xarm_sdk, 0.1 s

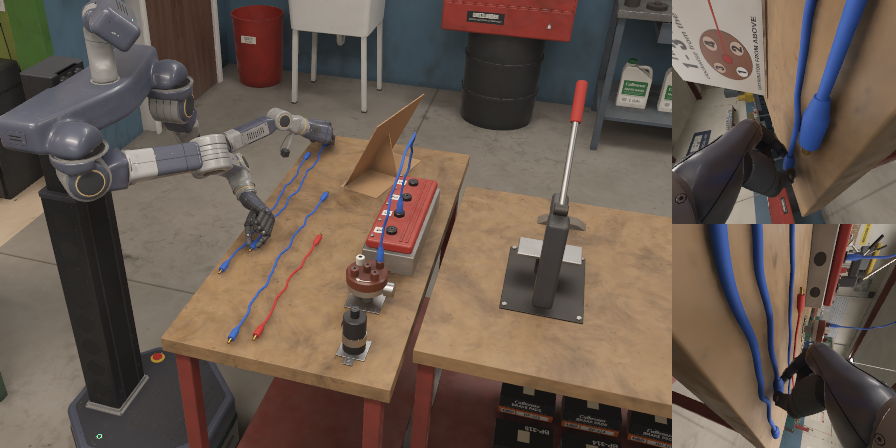R 353 97 15, 1 -80 -60, 100 1 0, 3, tips 14 35 124, 15 60 125, 6 44 65, -9 41 57, -21 40 52. L 354 759 13, -1 80 -60, -100 -1 0, 4, tips 15 -33 124, 17 -59 125, 6 -44 67, -10 -40 59, -21 -40 54. Base. Camera 1040 -1425 1137, -24 81 -54, 96 29 1
right.set_servo_cartesian([352.9, 97.1, 15.0, 179.9, 53.0, 90.4])
right.set_gripper_position(24)
right.move_thumb(14.4, 34.5, 124.3)
right.move_index(15.5, 60.3, 125.4)
right.move_middle(6.1, 44.1, 65.2)
right.move_ring(-9.5, 41.0, 57.2)
right.move_little(-21.1, 39.7, 52.3)
left.set_servo_cartesian([353.9, 759.4, 13.5, 179.9, 52.9, -89.7])
left.set_gripper_position(31)
left.move_thumb(15.0, -32.9, 123.7)
left.move_index(17.2, -59.2, 125.2)
left.move_middle(6.4, -43.7, 67.0)
left.move_ring(-9.5, -40.0, 58.9)
left.move_little(-21.2, -39.9, 53.6)
base.move(0.0, 0.0, 0.0)

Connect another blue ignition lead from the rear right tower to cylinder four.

right.set_servo_cartesian([352.7, 99.0, 23.7, 179.9, 53.0, 90.4])
right.set_gripper_position(0)
right.move_thumb(16.5, 49.5, 119.5)
right.move_index(17.9, 45.8, 120.5)
right.move_middle(6.1, 44.0, 63.5)
right.move_ring(-9.6, 41.2, 56.7)
right.move_little(-21.2, 40.6, 51.6)
left.set_servo_cartesian([353.7, 757.5, 22.3, 179.8, 52.9, -89.8])
left.set_gripper_position(0)
left.move_thumb(16.9, -46.9, 119.0)
left.move_index(18.7, -45.0, 120.0)
left.move_middle(6.4, -43.7, 64.9)
left.move_ring(-9.5, -41.0, 56.7)
left.move_little(-21.2, -41.0, 51.7)
